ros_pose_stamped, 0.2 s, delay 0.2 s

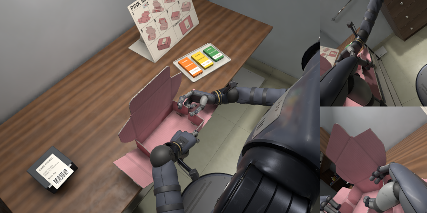R 385 -108 861, 1 100 -7, 99 0 14, 40, tips 18 20 124, 24 75 126, 6 75 125, -10 40 66, -22 39 60. L 285 22 833, 0 -18 -98, 0 98 -18, 95, tips 15 9 124, 23 -101 126, 6 -102 125, -10 -41 66, -22 -39 60. Base. Camera 136 355 1648, 36 -43 -83, -78 -63 -2
right_pose: {position: {x: 0.3853, y: -0.1083, z: 0.8611}, orientation: {x: -0.480, y: -0.550, z: -0.517, w: 0.447}}
right_gripper: {position: 0.0399}
right_thumb: {thumb_x: 0.0178, thumb_y: 0.0203, thumb_z: 0.1243}
right_index: {index_x: 0.0240, index_y: 0.0752, index_z: 0.1258}
right_middle: {middle_x: 0.0062, middle_y: 0.0752, middle_z: 0.1254}
right_ring: {ring_x: -0.0101, ring_y: 0.0402, ring_z: 0.0663}
right_little: {little_x: -0.0216, little_y: 0.0389, little_z: 0.0598}
left_pose: {position: {x: 0.2848, y: 0.0218, z: 0.8330}, orientation: {x: -0.001, y: 0.996, z: -0.088, w: 0.001}}
left_gripper: {position: 0.0951}
left_thumb: {thumb_x: 0.0148, thumb_y: 0.0086, thumb_z: 0.1239}
left_index: {index_x: 0.0235, index_y: -0.1007, index_z: 0.1260}
left_middle: {middle_x: 0.0059, middle_y: -0.1023, middle_z: 0.1246}
left_ring: {ring_x: -0.0100, ring_y: -0.0405, ring_z: 0.0658}
left_little: {little_x: -0.0215, little_y: -0.0389, little_z: 0.0596}
base: {forward: 0.0000, left: 0.0000, turn_left: 0.000}

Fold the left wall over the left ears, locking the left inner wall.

right_pose: {position: {x: 0.3847, y: -0.1083, z: 0.8558}, orientation: {x: -0.470, y: -0.559, z: -0.526, w: 0.435}}
right_gripper: {position: 0.0429}
right_thumb: {thumb_x: 0.0124, thumb_y: 0.0171, thumb_z: 0.1241}
right_index: {index_x: 0.0240, index_y: 0.0753, index_z: 0.1258}
right_middle: {middle_x: 0.0051, middle_y: 0.0760, middle_z: 0.1255}
right_ring: {ring_x: -0.0102, ring_y: 0.0404, ring_z: 0.0663}
right_little: {little_x: -0.0213, little_y: 0.0389, little_z: 0.0597}
left_pose: {position: {x: 0.2854, y: 0.0216, z: 0.8325}, orientation: {x: -0.002, y: 0.996, z: -0.088, w: 0.000}}
left_gripper: {position: 0.0952}
left_thumb: {thumb_x: 0.0149, thumb_y: 0.0081, thumb_z: 0.1245}
left_index: {index_x: 0.0235, index_y: -0.1016, index_z: 0.1259}
left_middle: {middle_x: 0.0060, middle_y: -0.1024, middle_z: 0.1250}
left_ring: {ring_x: -0.0100, ring_y: -0.0405, ring_z: 0.0649}
left_little: {little_x: -0.0213, little_y: -0.0388, little_z: 0.0597}
